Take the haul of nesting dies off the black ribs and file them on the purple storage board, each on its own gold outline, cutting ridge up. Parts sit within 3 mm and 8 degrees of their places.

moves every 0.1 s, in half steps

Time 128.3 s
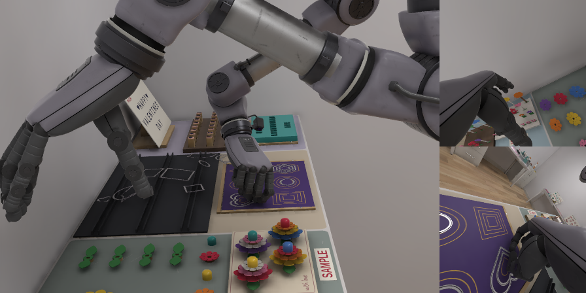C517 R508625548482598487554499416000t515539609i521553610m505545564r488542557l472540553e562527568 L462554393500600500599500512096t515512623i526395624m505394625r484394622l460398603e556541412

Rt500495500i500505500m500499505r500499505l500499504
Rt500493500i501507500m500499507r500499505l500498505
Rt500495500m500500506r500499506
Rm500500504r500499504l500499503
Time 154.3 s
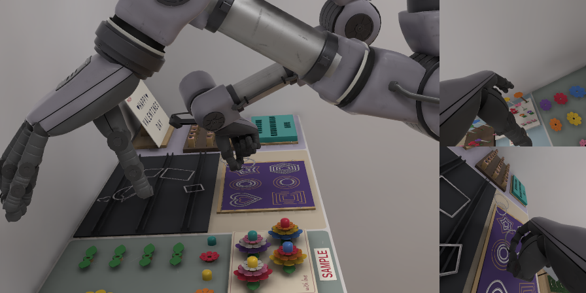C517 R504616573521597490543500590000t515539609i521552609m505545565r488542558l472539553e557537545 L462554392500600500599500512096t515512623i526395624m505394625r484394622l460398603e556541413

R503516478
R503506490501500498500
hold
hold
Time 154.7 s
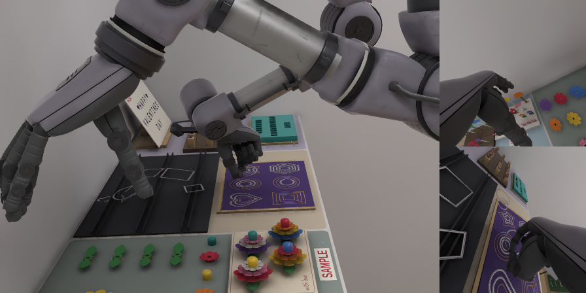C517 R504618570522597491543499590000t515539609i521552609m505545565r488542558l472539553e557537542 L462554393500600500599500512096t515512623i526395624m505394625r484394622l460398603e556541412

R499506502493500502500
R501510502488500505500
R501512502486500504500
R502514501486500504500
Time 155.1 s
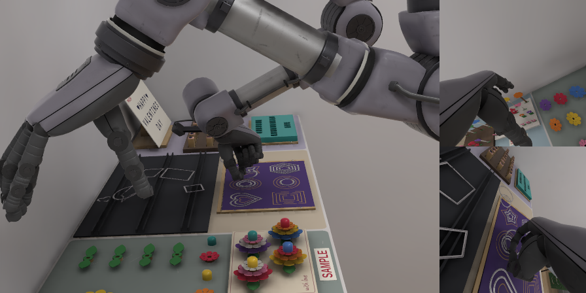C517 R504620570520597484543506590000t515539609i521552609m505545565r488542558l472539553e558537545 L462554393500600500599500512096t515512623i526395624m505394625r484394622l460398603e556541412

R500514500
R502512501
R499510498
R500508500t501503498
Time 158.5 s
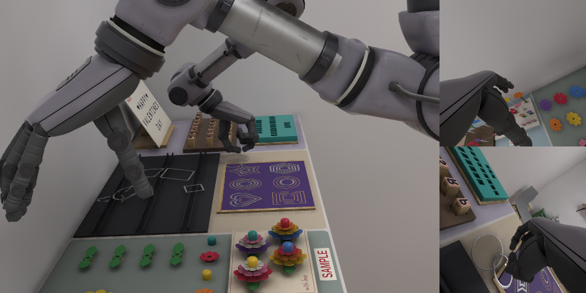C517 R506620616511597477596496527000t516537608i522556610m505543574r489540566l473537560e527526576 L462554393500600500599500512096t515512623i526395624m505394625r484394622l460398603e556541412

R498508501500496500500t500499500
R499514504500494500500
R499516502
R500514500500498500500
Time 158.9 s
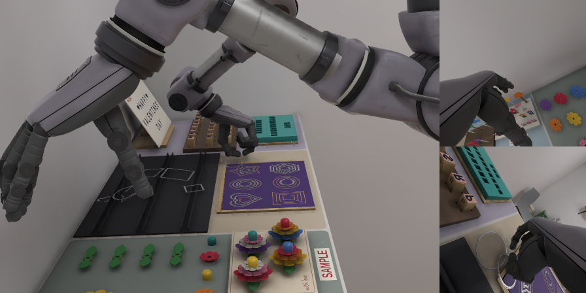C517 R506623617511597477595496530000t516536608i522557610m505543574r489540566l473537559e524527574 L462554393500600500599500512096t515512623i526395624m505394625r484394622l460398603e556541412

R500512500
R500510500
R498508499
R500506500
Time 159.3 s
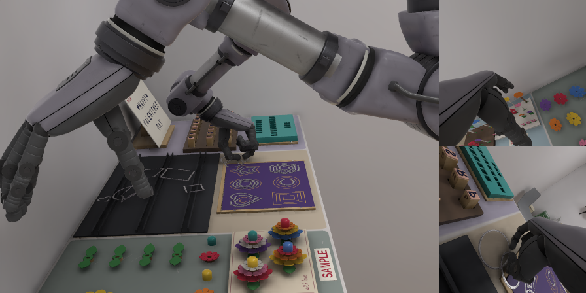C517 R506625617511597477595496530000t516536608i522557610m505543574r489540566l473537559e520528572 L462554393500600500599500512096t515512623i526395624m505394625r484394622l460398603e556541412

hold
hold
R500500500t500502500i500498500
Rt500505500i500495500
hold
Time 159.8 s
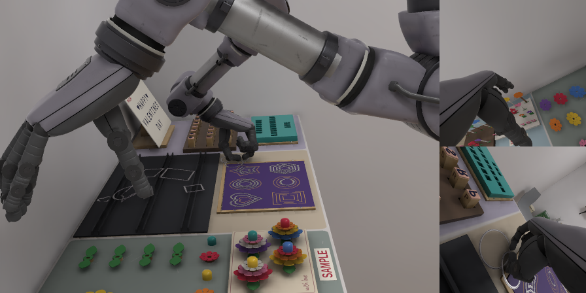C517 R506625617511597477595496530000t516538608i522555610m505543574r489540566l473537559e520528572 L462554393500600500599500512096t515512623i526395624m505394625r484394622l460398603e556541412

Rt500504500i500495500
Rt500499500i500499500
Rt500502499i500497498m500500499r500500498l500500499
Rt501503498i500496497m500500497r500500497l500500497
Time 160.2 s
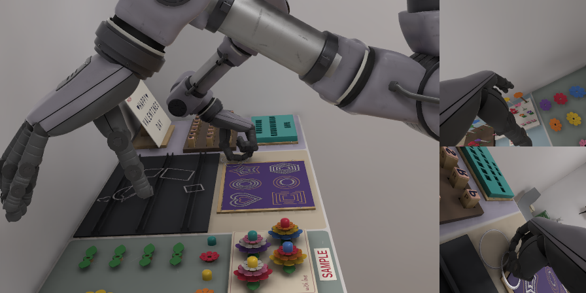C517 R506625617511597477595496530000t516539609i521552610m505543574r489540566l473537559e520528572 L462554393500600500599500512096t515512623i526395624m505394625r484394622l460398603e556541412

Rt501505498i500495497r500500497
Rm500500497r500500497l500500497
Rt501504498i500497498
Rt500501499i500499499m500500501r500500501l500500501
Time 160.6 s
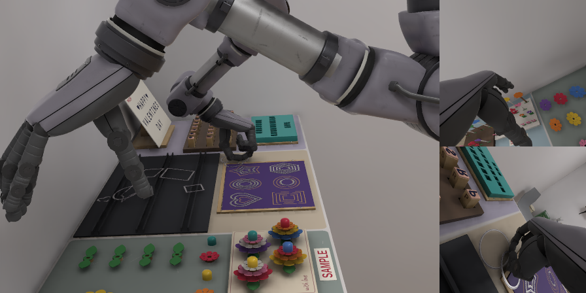C517 R506625617511597477595496530000t516540609i521552610m505543570r489540562l473537555e520528572 L462554393500600500599500512096t515512623i526395624m505394625r484394622l460398603e556541412

Rt500499500i500501500
hold
Rt500497500i500504500m500500501r500500501l500500501
Rt500494500i501506500m500500502r500500502l500500502
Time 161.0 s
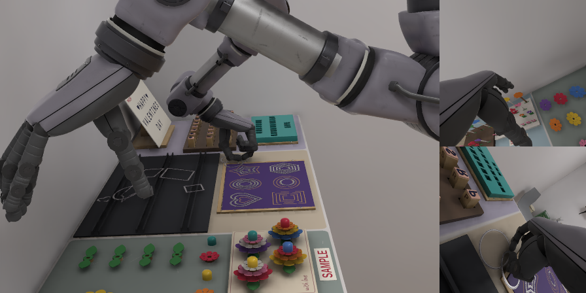C517 R506625617511597477595496530000t516538608i522555610m505543572r489540564l473537558e520528572 L462554393500600500599500512096t515512623i526395624m505394625r484394622l460398603e556541412

Rt500494500i501507500
hold
hold
hold
R500498500
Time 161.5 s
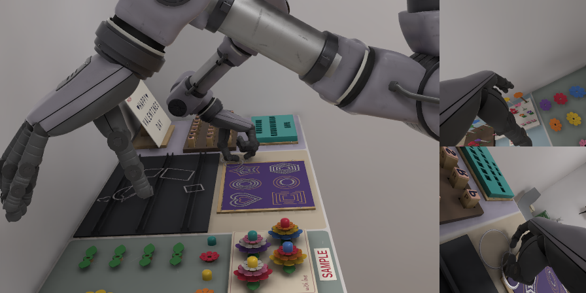C517 R506625617511597477595496530004t515532608i522560610m505543574r489540566l473537559e520528572 L462554393500600500599500512096t515512623i526395624m505394625r484394622l460398603e556541412

R500490500
R500478500
R500470500
R500468500
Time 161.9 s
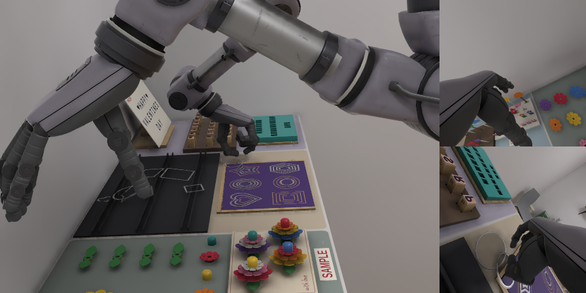C517 R506621617511597478595496530005t515532609i522561610m505543574r489540566l473537559e526527575 L462554393500600500599500512096t515512623i526395624m505394625r484394622l460398603e556541412

R500480500
hold
hold
hold
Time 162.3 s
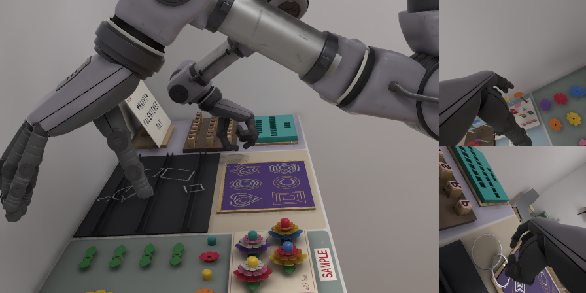C517 R506618616511597477595496530005t515532609i522561610m505543574r489540566l473537559e529526577 L462554393500600500599500512096t515512623i526395624m505394625r484394622l460398603e556541412

R500506500500504500500t500503500i500498500
R500510500500506500500t500502499i500499499
R500508500500504500500t501504498i500496498m500500499r500500499l500500499
Rt500502500i500497500m500500501r500500501l500500501
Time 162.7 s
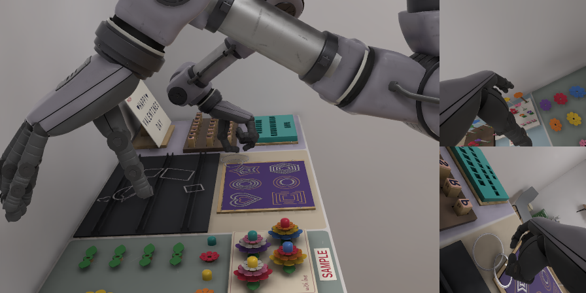C517 R506620617511597477596496528001t516535608i522559609m505543574r489540565l473537559e527526576 L462554393500600500599500512096t515512623i526395624m505394625r484394622l460398603e556541412

R500500500t500501500i500498500m500500499r500499500l500501500
Rt500502499i500498499m500500497r500500497l500501498
Rt500498500i500501500m500500501r500500501l500500501
R500508500t500501500i500498500m500500501r500500501l500499500
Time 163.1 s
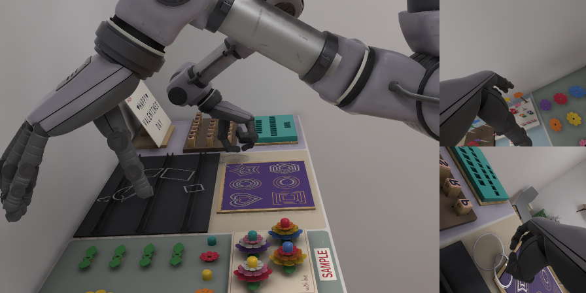C517 R506620617511597477596496528000t516537607i522556608m505543572r489540564l473538558e527526576 L462554393500600500599500512096t515512623i526395624m505394625r484394622l460398603e556541412

R500514500502502501500t500500501i500501501m500500502r500500502l500500501
R498516499t500501500i500499500
R500514500t500500501i500501501
R500512500
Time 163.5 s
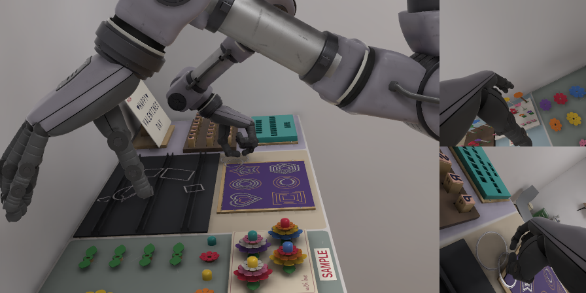C517 R506623617510597478596496527000t516537608i522556609m505543574r489540566l473538559e523527574 L462554393500600500599500512096t515512623i526395624m505394625r484394622l460398603e556541412

R500510500
R500508500
R500506500
hold
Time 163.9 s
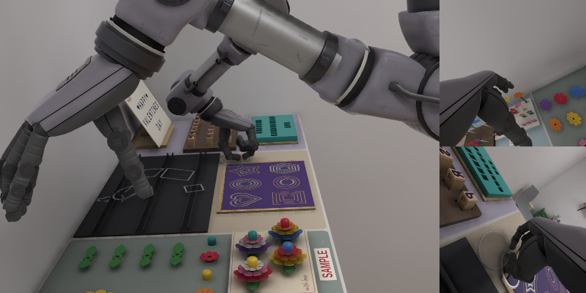C517 R506625617510597478596496527000t516536608i522557610m505543574r489540566l473538559e519527573 L462554393500600500599500512096t515512623i526395624m505394625r484394622l460398603e556541412

hold
Rt500502500i500498500
Rt500505500i500495500
Ri500495500
Rt500504500i500495500
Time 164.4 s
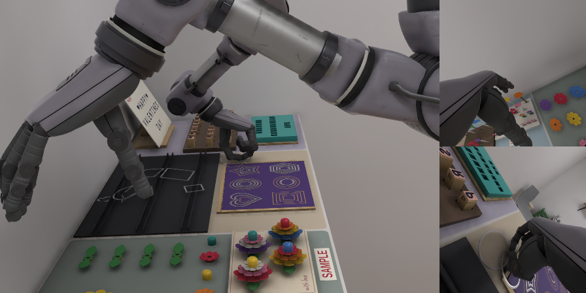C517 R506625617510597478596496527000t516540609i521553610m505543574r489540566l473538559e519527572 L462554393500600500599500512096t515512623i526395624m505394625r484394622l460398603e556541412

Rt500501499i500498499
Rt501503497i500496496m500500497r500500497l500500498
hold
Rt501505498i500495498m500500497r500500497l500500498
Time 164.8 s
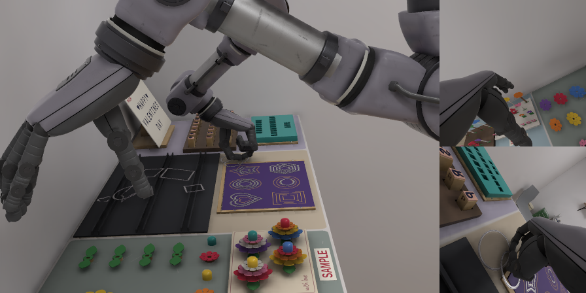C517 R506625617510597478596496527000t516540608i521552609m505543572r489540564l473538558e519527572 L462554393500600500599500512096t515512623i526395624m505394625r484394622l460398603e556541412

Rm500500497r500500497l500500498
Rm500500497r500500497l500500498
R500496500i500496497m500500497r500500497l500500498
R499490502
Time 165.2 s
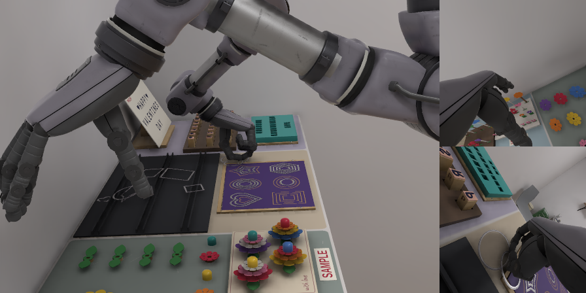C517 R506625617510597478596496527000t516540609i521552610m505543568r489540560l473538555e520527573 L462554393500600500599500512096t515512623i526395624m505394625r484394622l460398603e556541412

R499480502m500500497r500501498l500501498
R501470498
R512458487500496500500
R525448468498490499500m500501499r500501499l500501498
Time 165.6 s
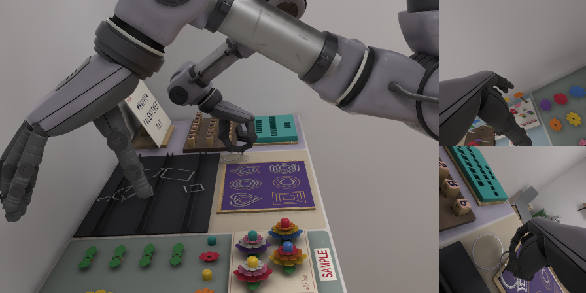C517 R506618616510597479596496528000t516540609i521552610m505543565r488541558l473539553e531525578 L462554393500600500599500512096t515512623i526395624m505394625r484394622l460398603e556541412

R547452437498486499500
R566466409498482499500
R578490396496480499500
R577510394496482499500
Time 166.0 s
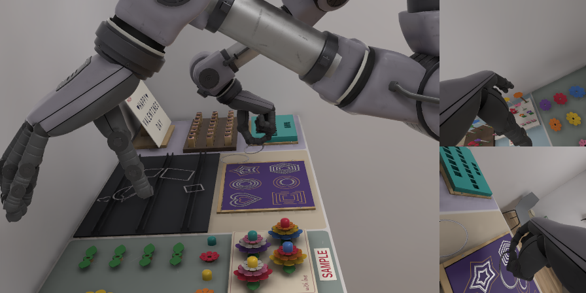C517 R519611598514597480591496541000t516540609i521552610m505544565r488542558l472540552e556520580 L462554393500600500599500512096t515512623i526395624m505394625r484394622l460398603e556541412

R566526407498486499500
R554534427498490499500
R535530454498494499500
R521522471
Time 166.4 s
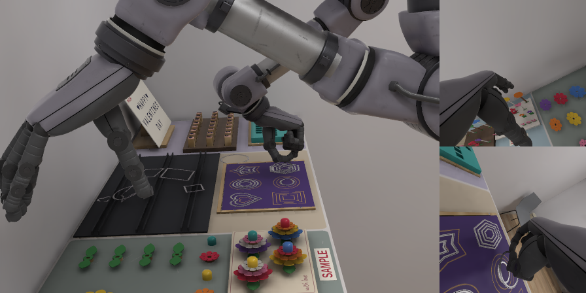C517 R531617582516597480588496548000t516540609i521552610m505544565r488542558l472540552e568525567 L462554393500600500599500512096t515512623i526395624m505394625r484394622l460398603e556541412

R509512486500498500500
hold
hold
hold
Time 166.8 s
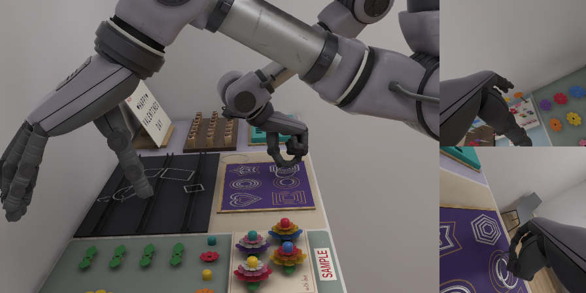C517 R532618580516597480587496549000t516540609i521552610m505544565r488542558l472540552e568526564 L462554393500600500599500512096t515512623i526395624m505394625r484394622l460398603e556541412

R502510501496498505500
R502520501495494511500
R502522501
R502520501499498504500
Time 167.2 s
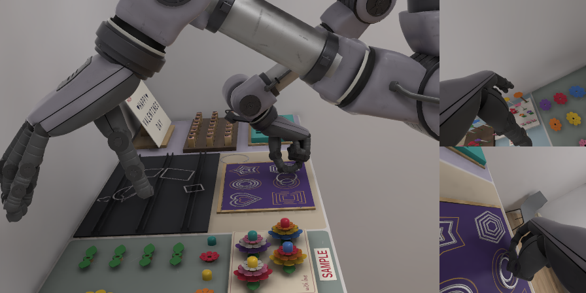C517 R533622580512597478586501551000t516540609i521552610m505544565r488542558l472540552e569526564 L462554393500600500599500512096t515512623i526395624m505394625r484394622l460398603e556541412

R500516500
R500510500t501504498i500497499
R498506499t500501499i500499499
Rt500499500i500501500
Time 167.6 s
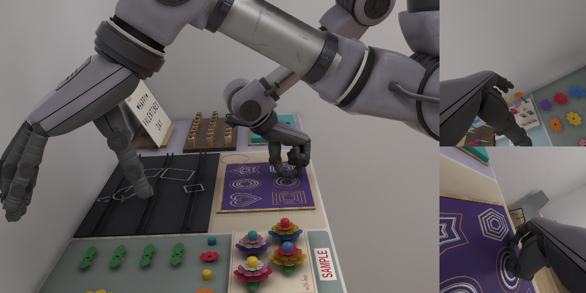C517 R532624580511597478586502551000t516540609i521552610m505544565r488542558l472540552e568527562 L462554393500600500599500512096t515512623i526395624m505394625r484394622l460398603e556541412

hold
Rt500497500i500503500m500499502r500499502l500499502
Rt500494500i501506500m500499505r500499505l500499504
Rt500494500i501507500m500500506r500499506l500498505
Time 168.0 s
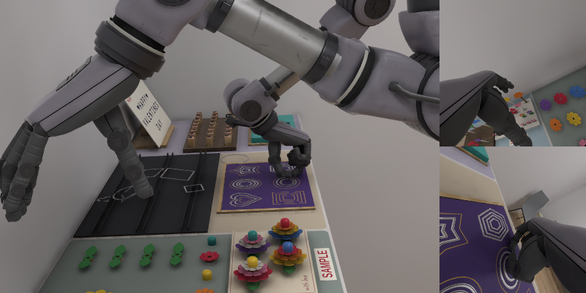C517 R533624580511597478586502551000t516535609i522557610m505543568r489541561l473539555e568527562 L462554393500600500599500512096t515512623i526395624m505394625r484394622l460398603e556541412

Rm500500506r500499505l500499505
Rm500500504r500499503
Rm500500503r500500502l500500502
hold
Rl500500501
hold
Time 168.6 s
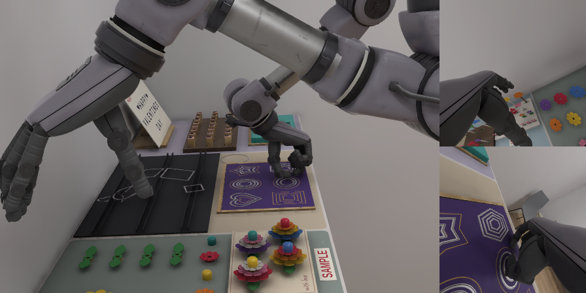C517 R533624580511597478586502551004t515532609i522560610m505544574r489540566l473538559e568527562 L462554393500600500599500512096t515512623i526395624m505394625r484394622l460398603e556541412

hold
R500490500
R497478503
R487468515503500503500
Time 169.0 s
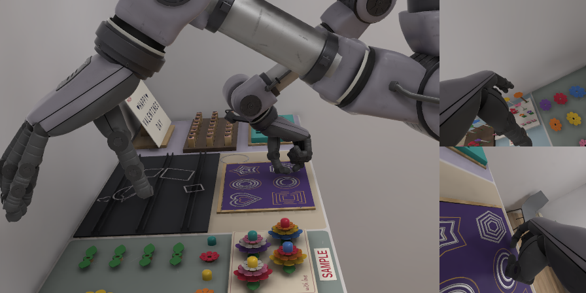C517 R532621581511597478586502551004t515533609i522560610m505544574r489540566l473538560e569526564 L462554393500600500599500512096t515512623i526395624m505394625r484394622l460398603e556541412

R473464527507498504500t500502500i500498500
R452468548511496505500t500501499i500499499
R434476565513496506500t501504498i500496498m500500498r500500499l500500499
R422486577515496507500t500502500i500498500m500500501r500500501l500499500
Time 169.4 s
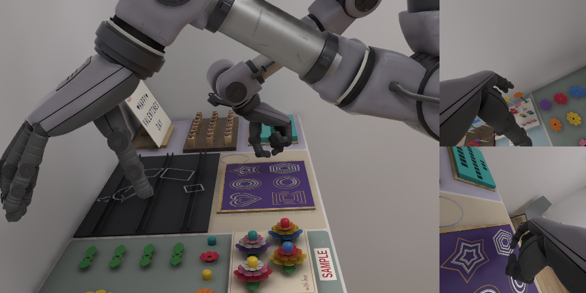C517 R520615593507599487584501554000t516535607i522557609m505544573r489540565l473538559e565524571 L462554393500600500599500512096t515512623i526395624m505394625r484394622l460398603e556541412

R419496580514496509500t500501500i500499500m500500501r500499500l500500499
R422506578514496509500t500503499i500497499m500500498r500500497l500500498
R424514577515498507500t500499500i500500501m500499500r500500501l500500501
R434518565511498505500t500501500i500498500m500500499r500500501l500500501
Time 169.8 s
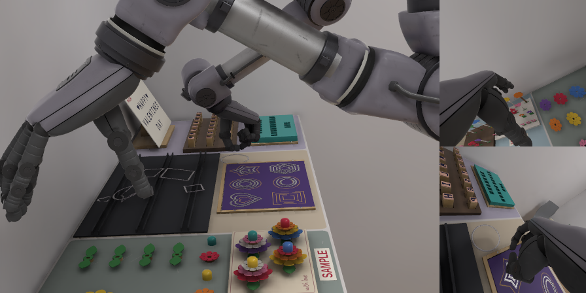C517 R503617611502600497583500555000t516536607i522556609m505543573r489540565l473537559e550527574 L462554393500600500599500512096t515512623i526395624m505394625r484394622l460398603e556541412

R446520553507498504500t500499501i500501501m500500502
R464518535505498504500
R477514520m500500501
R491508508
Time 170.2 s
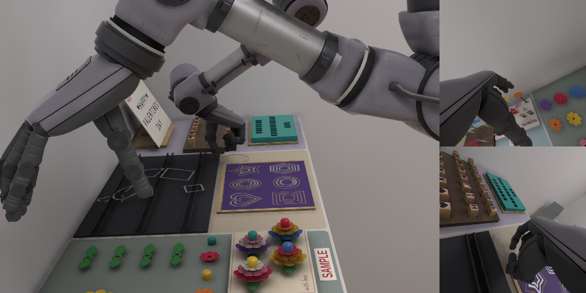C517 R495620618500600499583500556000t516536608i522556610m505543574r489540566l473538559e538529572 L462554393500600500599500512096t515512623i526395624m505394625r484394622l460398603e556541412

R498504501502500501500
hold
hold
R500510500
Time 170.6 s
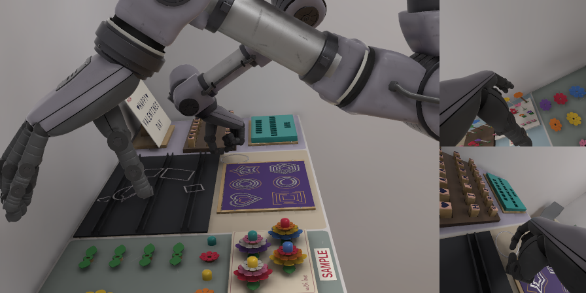C517 R495621618500600500583500556000t516536608i522556610m505543574r489540566l473538559e537529572 L462554393500600500599500512096t515512623i526395624m505394625r484394622l460398603e556541412

R500522500
R500526500
R500524500
R500518500
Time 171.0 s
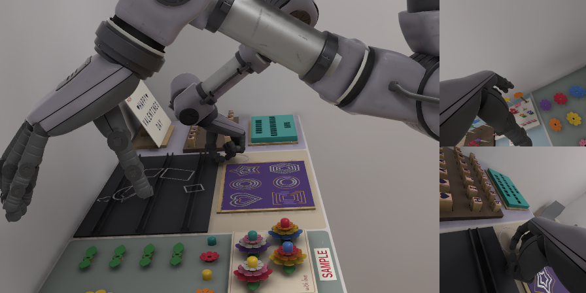C517 R495626618500600500583500556000t516536608i522556610m505543574r489540566l473538559e533531569 L462554393500600500599500512096t515512623i526395624m505394625r484394622l460398603e556541412

R501512498
hold
Rt500500501
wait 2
Rt500499501
Rt500501501i500498500
Rt500504501i500495500
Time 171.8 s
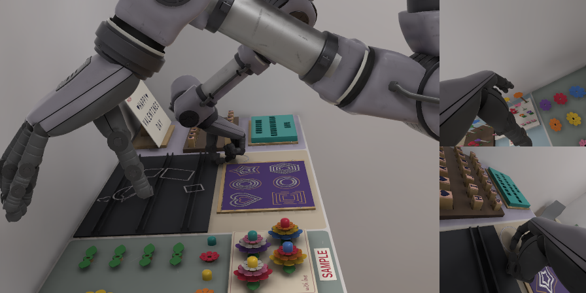C517 R495627618500600500582500557000t515537608i522556610m505543574r489540566l473538559e532532568 L462554393500600500599500512096t515512623i526395624m505394625r484394622l460398603e556541412

R500500500t500504500
Rt500504500i500496500
Rt500500499i500499499
Rt501502498i500497498m500500498r500500499l500500499
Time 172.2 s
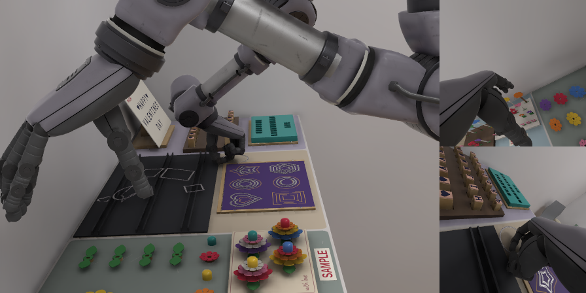C517 R495627618500600500583500556000t515540609i521552610m505543574r489540566l473538559e532532568 L462554393500600500599500512096t515512623i526395624m505394625r484394622l460398603e556541412

Rt501503498i500496497m500500497r500500497l500500497
Rt501504498m500500497
Rm500500497r500500497l500500498
Rm500500497r500500497l500500498
